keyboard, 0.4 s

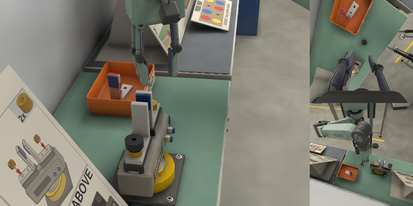R -13 382 671, 0 100 0, 96 1 29, 40. Camera 523, -3 56 83, 100 5 0

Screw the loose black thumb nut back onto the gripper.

> d5 f60 w23 q28
